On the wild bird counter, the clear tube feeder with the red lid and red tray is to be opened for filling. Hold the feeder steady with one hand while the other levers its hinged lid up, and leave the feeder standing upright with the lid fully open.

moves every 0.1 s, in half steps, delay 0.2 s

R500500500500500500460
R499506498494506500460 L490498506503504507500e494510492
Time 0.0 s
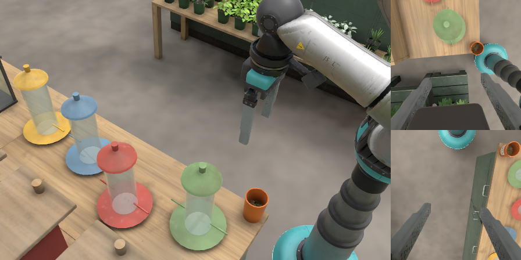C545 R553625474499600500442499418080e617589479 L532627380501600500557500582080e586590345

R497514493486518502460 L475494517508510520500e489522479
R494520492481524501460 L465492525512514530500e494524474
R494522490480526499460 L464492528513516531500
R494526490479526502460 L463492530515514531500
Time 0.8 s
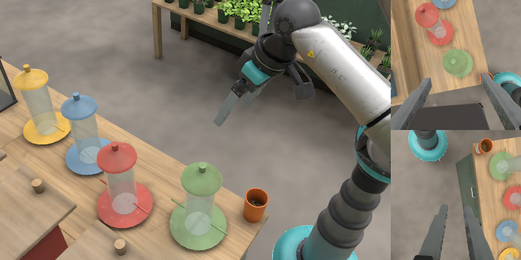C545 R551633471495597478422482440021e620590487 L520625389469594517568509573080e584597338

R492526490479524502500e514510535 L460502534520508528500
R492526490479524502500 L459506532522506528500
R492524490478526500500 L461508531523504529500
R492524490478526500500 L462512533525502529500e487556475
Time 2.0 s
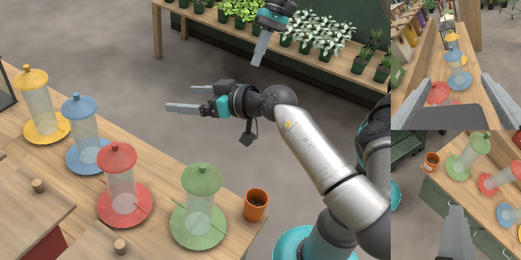C545 R545650465468577445406465506000e630597507 L494637411423540550558510581080e577625325

R491522495479524502500e513510516 L467560520521472513500
R491524493479526502500 L469562519518470512500
R489524494479526502500 L472566516515466511500
R490524496478524500500 L475568513515464509500
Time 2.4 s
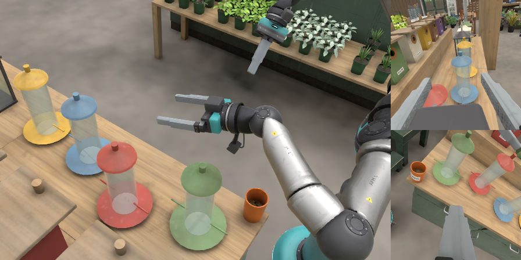C545 R543655464456568441410467529000e633599511 L487651417411525539541502591080e566638329

R491524495478524500500 L478570509511464506500
R491524495479526502500 L482572508507464506500
R491522495481526501500 L483572507505462507500
R490524496481524501500 L485574506502462506500
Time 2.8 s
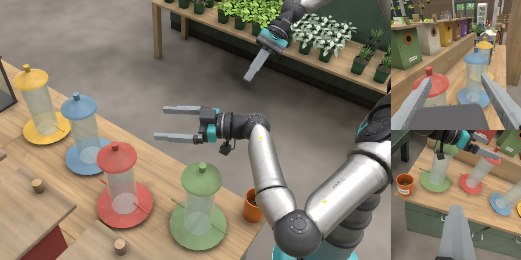C545 R541660462444558441418473550000e635603516 L482667420403517516516495599080e554658342

R490524496479524502500 L489574505502464504500
R490524496479526502500 L492572506499464503500
R490522496479526502500 L493572505499462503500
R491522495479524502500 L494572502497462503500
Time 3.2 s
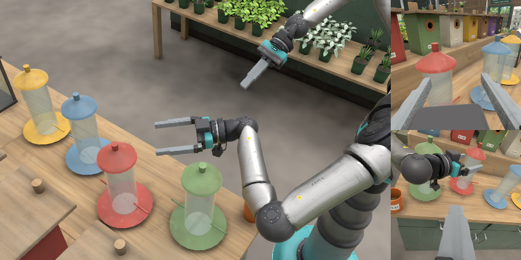C545 R539666462432548444430481569000e636609520 L479683421401513489488494599080e550677359

R490520498479526502500 L494572502494464502500
R493518499479526502500 L497570503494466500500e506528584
R494514500479524502500e497556519 L499568503494466500500e508520588
R496508502483518501500e499544513 L501552502494474500500
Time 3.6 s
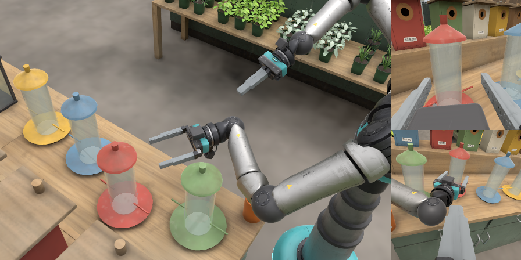C545 R536671461421539452445492583000e634619524 L478699422408509462461497592080e551689378

Re500522506 L501524502496488500500
R499500498500502500500
hold
R500500500
